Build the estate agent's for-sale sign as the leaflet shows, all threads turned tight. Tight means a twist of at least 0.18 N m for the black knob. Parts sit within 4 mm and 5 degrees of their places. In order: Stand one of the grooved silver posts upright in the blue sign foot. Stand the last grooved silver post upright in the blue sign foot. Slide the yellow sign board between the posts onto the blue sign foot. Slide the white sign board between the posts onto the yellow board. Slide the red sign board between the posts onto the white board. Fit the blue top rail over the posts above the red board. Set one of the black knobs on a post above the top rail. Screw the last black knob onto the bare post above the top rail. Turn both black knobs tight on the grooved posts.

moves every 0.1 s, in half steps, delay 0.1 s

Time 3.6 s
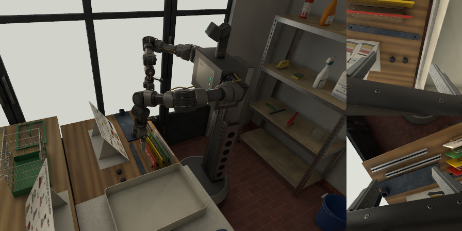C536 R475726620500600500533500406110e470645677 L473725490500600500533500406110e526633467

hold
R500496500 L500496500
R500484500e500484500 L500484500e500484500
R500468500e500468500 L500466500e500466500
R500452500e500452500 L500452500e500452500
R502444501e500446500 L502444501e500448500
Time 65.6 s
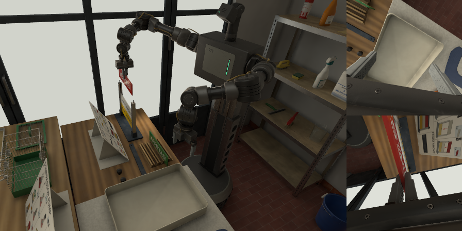C536 R434683606500600500411500455006e460599658 L529698455500600500567500426110e586607453

R499518502
hold
hold
R502500501
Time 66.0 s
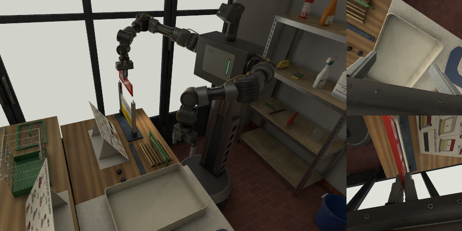C536 R434687608500600500411500454006e460601660 L529698454500600500567500426110e586607453

R502500501
R502508501
R501524498
R503536499499500502500
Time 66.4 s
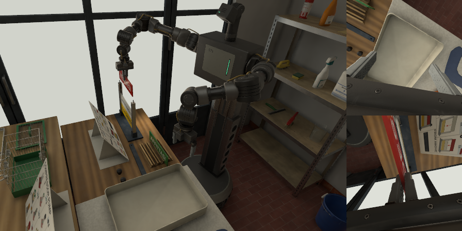C536 R434688608500600500411500454006e460602659 L529698454500600500567500426110e586607453

R501540498
R500536500
R500534500
R502534501
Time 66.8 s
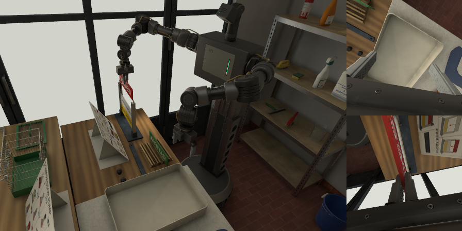C536 R434695608500600500411500455006e459604659 L529698454500600500567500426110e586607453

R502536501
R500540500
R500546500
R500552500
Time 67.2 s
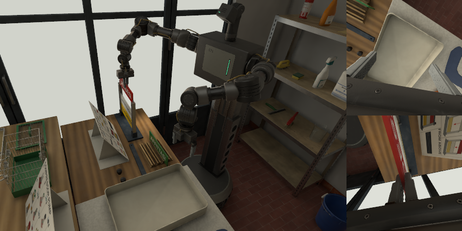C536 R434702608499600500411500454006e458608658 L529698454500600500567500426110e586607453

R500554500e494536492
R500550500e496542499
R502544501e497538501
R502538501
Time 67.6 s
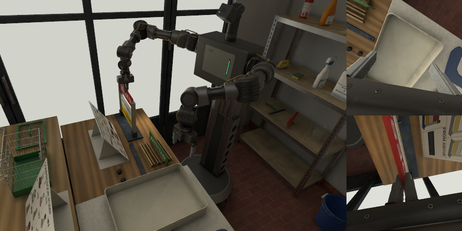C536 R434713608500600500411500454006e457615656 L529698454500600500567500426110e587607453

R500528500
R500518500
hold
hold
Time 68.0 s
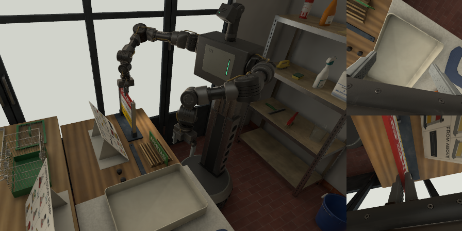C536 R434719608499600500411499454006e456619655 L529698454500600500567500426110e586607453

hold
hold
R500502500500500500524
hold
hold
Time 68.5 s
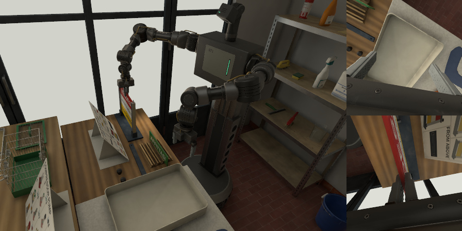C536 R434719608499600500411499454012e456619656 L529698454500600500567500426110e586607453

hold
R500498500
hold
hold
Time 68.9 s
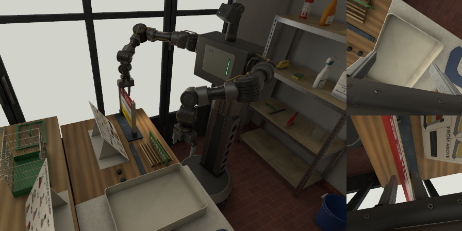C536 R434719608499600500411499454030e456619655 L529698454500600500567500426110e586607453

hold
hold
R500472500
R500444500
R505418498
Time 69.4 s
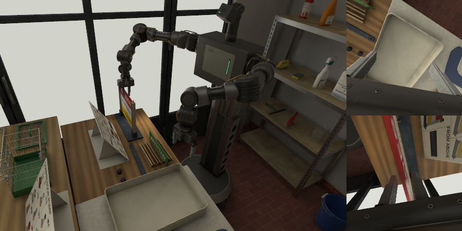C536 R434716608499600500411499454030e457616657 L529698454500600500567500426110e586607453

R513408492498500499500
R532402473496500499500
R553406455494500498500e506454502
R573416440494500500500e504444489
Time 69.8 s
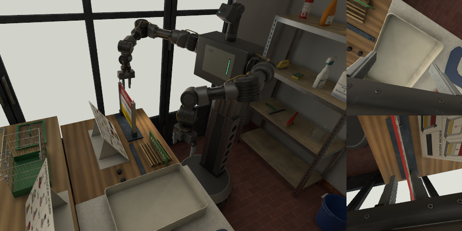C536 R437700606499600498411498455030e458611660 L529698455500600500567500426110e586607453

R587424432492500499500e503446480
R594426431e500444468
R591424432494500498500e504432457
R589418437e508426452
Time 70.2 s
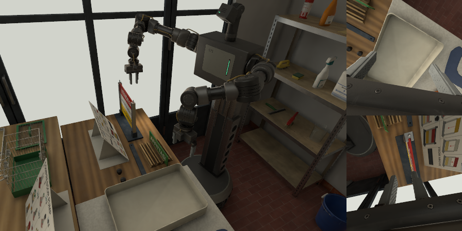C536 R455682592499600493411496455030e459597654 L529698454500600500567500426110e586607453

R585414442e511426449
R585408444e521412444
R579406447501498498500e530406445
R578404451503498499500e535410447
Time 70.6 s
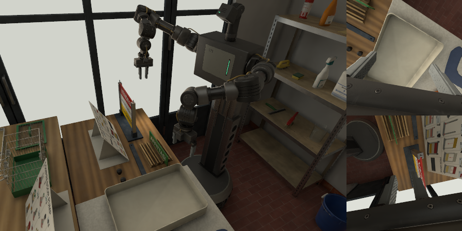C536 R472664580499600492411495455030e463579644 L529698454500600500567500426110e586607453

R578402453e540420446
R578400453504500499500e546420446
R576400452505500498500e561408451
R574400449e571408452
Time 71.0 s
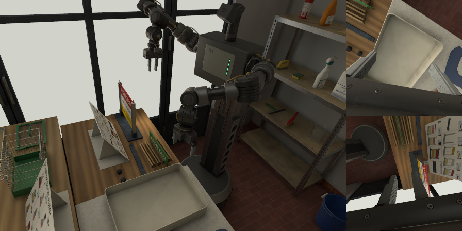C536 R487645571499600494411496454030e473563633 L529698454500600500567500426110e586607453

R574400449504500499500e571418454
R576402450504500499500e569432452
R574404449504500499500
R572406451504500499500
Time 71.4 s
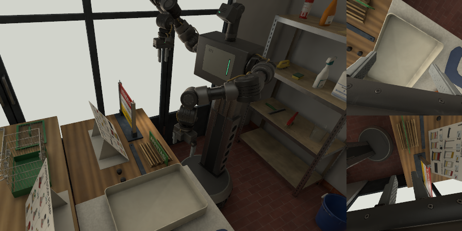C536 R500627562499600497411498454030e483550626 L529698454500600500567500426110e586607453

R567412453504500499500
R555430462
R541448474503500499500
R521474488
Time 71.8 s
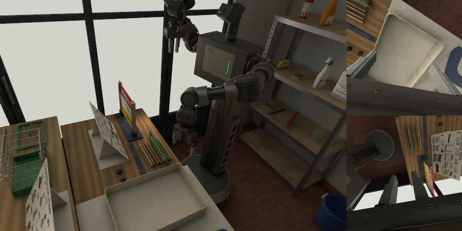C536 R514609552499600500411499454030e500539616 L530698454500600500567500426110e586607453

hold
R496500501
hold
hold
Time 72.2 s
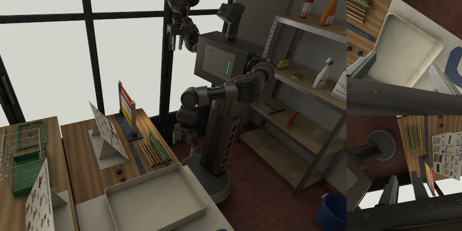C536 R515606551500600500411500454030e502539615 L529698454500600500567500426110e586607453

B500500497
B500500487
R502500501 B501500472
L497500503 B501500458
